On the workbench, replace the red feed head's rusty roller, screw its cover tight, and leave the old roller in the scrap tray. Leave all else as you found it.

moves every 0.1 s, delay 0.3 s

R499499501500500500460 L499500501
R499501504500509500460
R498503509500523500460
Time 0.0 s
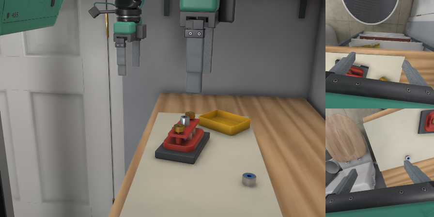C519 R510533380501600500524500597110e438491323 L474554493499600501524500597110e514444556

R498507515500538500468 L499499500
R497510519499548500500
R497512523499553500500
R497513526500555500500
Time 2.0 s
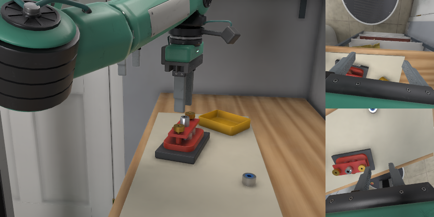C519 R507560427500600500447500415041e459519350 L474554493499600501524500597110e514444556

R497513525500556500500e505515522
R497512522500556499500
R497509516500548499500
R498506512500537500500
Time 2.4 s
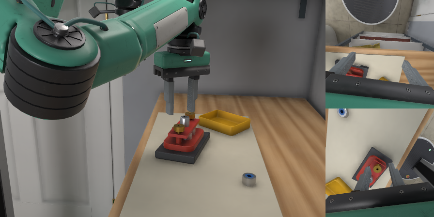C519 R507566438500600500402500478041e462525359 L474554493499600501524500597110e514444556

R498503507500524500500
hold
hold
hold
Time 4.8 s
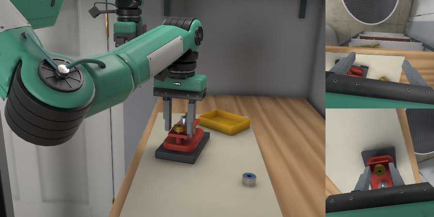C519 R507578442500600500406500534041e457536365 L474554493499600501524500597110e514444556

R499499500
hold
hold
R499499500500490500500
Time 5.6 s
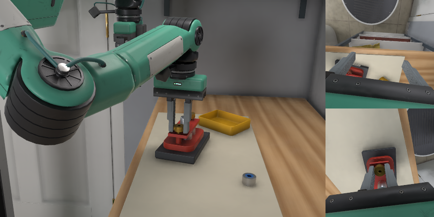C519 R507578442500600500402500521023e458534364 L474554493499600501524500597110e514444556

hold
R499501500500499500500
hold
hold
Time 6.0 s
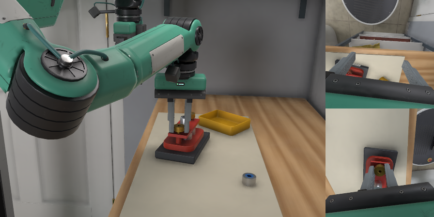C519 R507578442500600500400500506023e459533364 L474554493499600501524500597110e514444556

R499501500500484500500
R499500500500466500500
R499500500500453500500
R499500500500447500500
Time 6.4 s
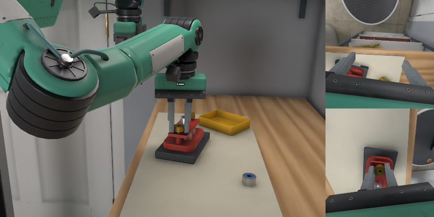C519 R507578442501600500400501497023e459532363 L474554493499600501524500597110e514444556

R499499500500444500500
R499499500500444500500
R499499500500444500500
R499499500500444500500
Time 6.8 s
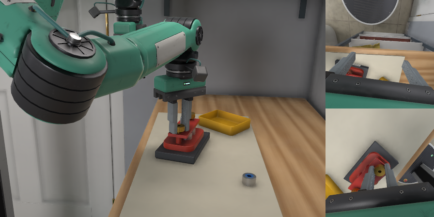C519 R507578442501600500427501431023e463524361 L474554493499600501524500597110e514444556

R499499500500444500500
R499499500500444500500
R499499500499444500500
R499499500499444500500
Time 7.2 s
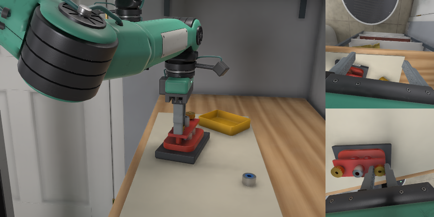C519 R507578442501600500499500400023e467517359 L474554493499600501524500597110e514444556

R499499500499444500500
R499499500499444500500
R499499499499444500500e509481502
R499499499499444500500
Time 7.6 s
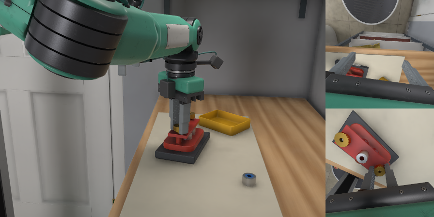C519 R507578443501600501571500430023e470510358 L474554493499600501524500597110e514444556

R498499499499444500500
R498499499499444500500
R498500499499444500500
R499500499499444500500
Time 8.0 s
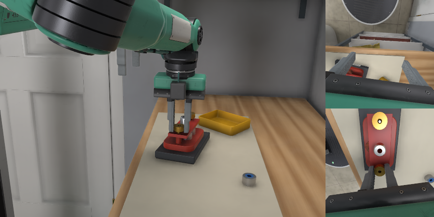C519 R507578443501600501600499502023e473503358 L474554493499600501524500597110e514444556

R499500499499444500500
R499500499499444499500
R499500499499444499500
R499500499499444499500
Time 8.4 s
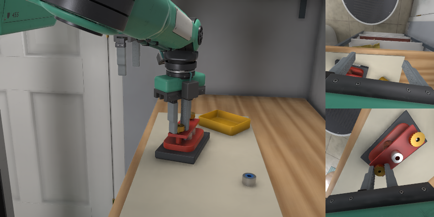C519 R507578443500600501568499573023e475498359 L474554493499600501524500597110e514444556

R499500499499444499500
R499500499500444499500
R499500499500444499500
R499500499500445499500
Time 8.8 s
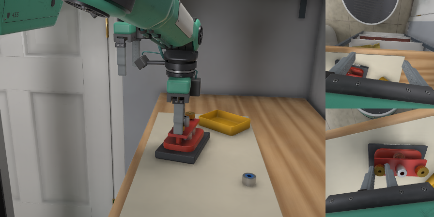C519 R507578443500600501495499600023e477493360 L474554493499600501524500597110e514444556

R499500499500447500500
R499500499500453500500e504489504
R499500499500471499500
hold
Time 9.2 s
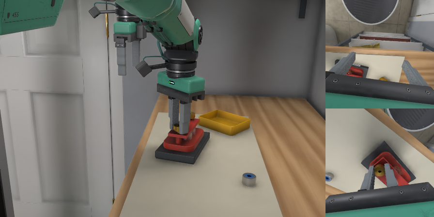C519 R507578443500600500426500567023e478488361 L474554493499600501524500597110e514444556

hold
R499500499500500500500
hold
hold
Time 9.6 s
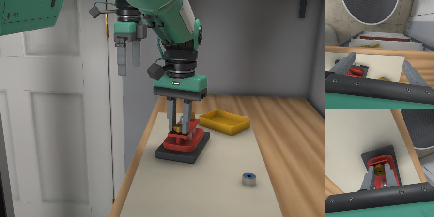C519 R507578443500600500411500545023e479486362 L474554493499600501524500597110e514444556

R499500499500501500511
hold
hold
hold
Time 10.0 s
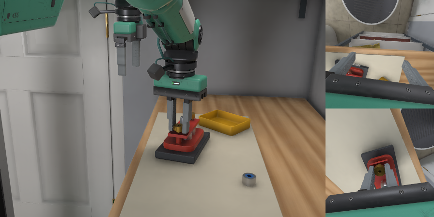C519 R507578442500600500411500545034e479486362 L474554493499600501524500597110e514444556

R499498500500503499500
R499498500500517499500
R499499500500532500500
R499499501500545500500
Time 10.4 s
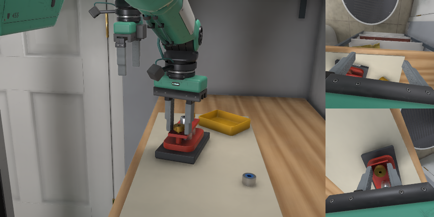C519 R507578442500600500412500547034e479486362 L474554493499600501524500597110e514444556

R499499500500552500500
R499499500500555499500
R499499500500555499500
R499499501501555500500
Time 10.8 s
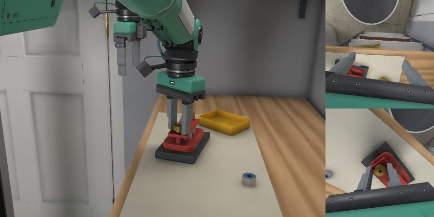C519 R507578442500600500452500588034e478490361 L474554493499600501524500597110e514444556

R499499500501555500500
R499499499500555500500
R498499500500555500500
R499499500500555499500
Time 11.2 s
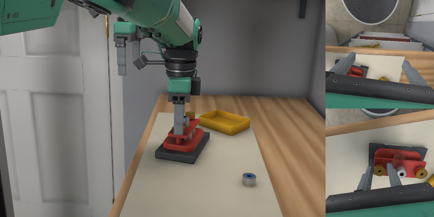C519 R507578443500600501528499596034e476495360 L474554493499600501524500597110e514444556

R499500500500555499500
R499499500500555499500
R499499500500555500500e496511499
R499499500500555500500
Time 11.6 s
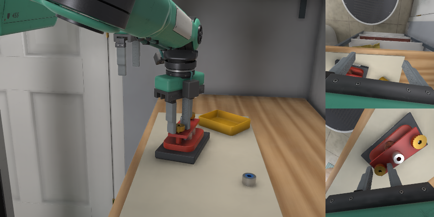C519 R507578442501600500588499548034e474500359 L474554493499600501524500597110e514444556

R499500500500555500500
R499500500500554499500
R499499499500554499500
R499499500501555499500
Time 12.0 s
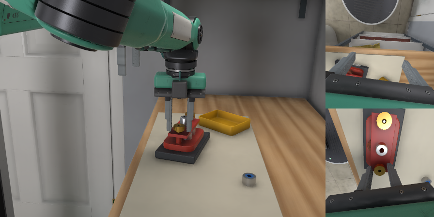C519 R507578442500600500596500471034e472505358 L474554493499600501524500597110e514444556

R499500500500555500500
R499500500500555500500
R499499500500554500500
R499499500500555499500
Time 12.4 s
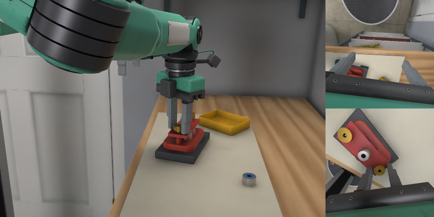C519 R507578442501600500547500412034e469512358 L474554493499600501524500597110e514444556

R499499500500555500500
R499499500500555500500e493514503
R499499500500555500500
R499500500500555499500
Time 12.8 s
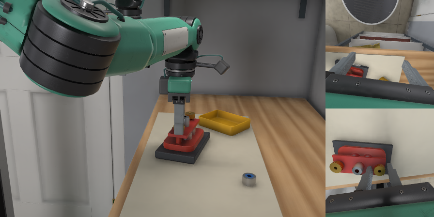C519 R507578442501600500471500404034e466519359 L474554493499600501524500597110e514444556

R499500500500555499500
R499499500500555500500
R499499500500554500500
R498500500500551500500
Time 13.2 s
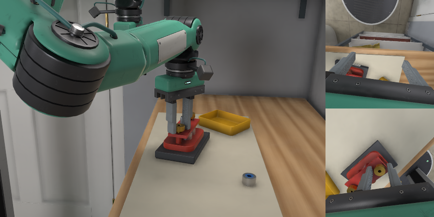C519 R507578442501600500412501453034e462526361 L474554493499600501524500597110e514444556

R499500500500545500500
R499499500500528500500
R499499500500511500500
hold
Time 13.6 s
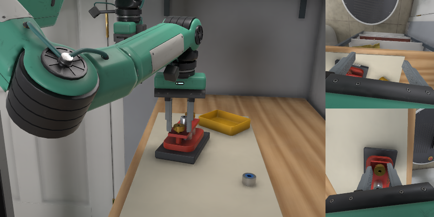C519 R507578442501600500403500524034e458534364 L474554493499600501524500597110e514444556

R499499500500500500466
hold
hold
hold
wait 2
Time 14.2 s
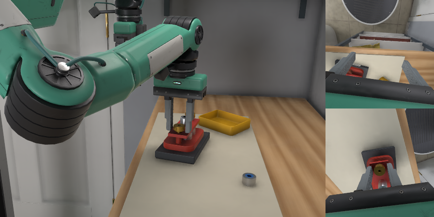C519 R507578442500600500406500533034e458535365 L474554493499600501524500597110e514444556

hold
hold
R499499500500483500500
R499499500500466500500
R499499500500454500500
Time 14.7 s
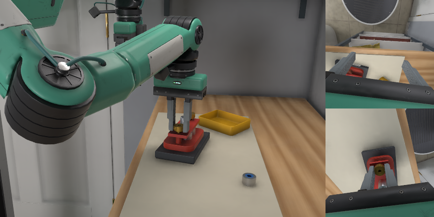C519 R507578442500600500406500533023e458535365 L474554493499600501524500597110e514444556

R499499500500448500500
R499499500500445500500
R499499500500445500500e512478493
R499499500500445500500
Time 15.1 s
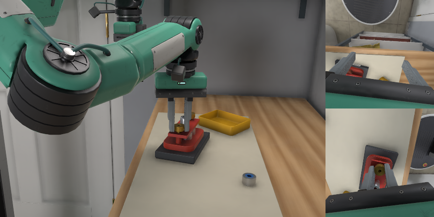C519 R507578442500600500403500475023e461529362 L474554493499600501524500597110e514444556

R499499500500446500500
R499499500500445500500
R499499500500445500500
R499499500500445500500
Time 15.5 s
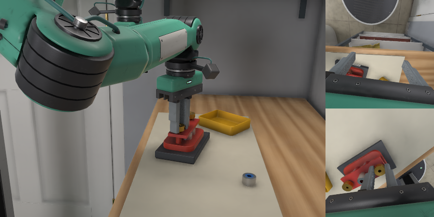C519 R507578442501600500450500414023e465520360 L474554493499600501524500597110e514444556

R499499500500445500500
R499499500500445500500
R499499499500445500500
R499499499500445500500
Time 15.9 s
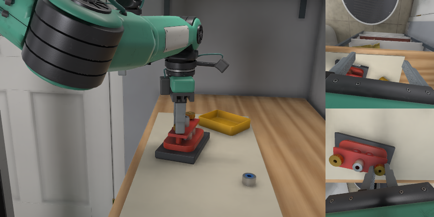C519 R507578442501600500526500403023e468513359 L474554493499600501524500597110e514444556

R499499499500445500500
R499499499500445500500e507482500
R499499499500445500500
R499499499500445500500
